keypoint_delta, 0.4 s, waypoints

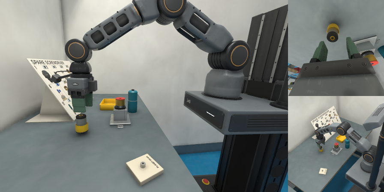R -213 153 455, 1 100 0, -3 0 100, 55. Base. Camera 259, 1 23 97, 100 -4 0

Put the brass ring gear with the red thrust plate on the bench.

R585463596501501496501501505
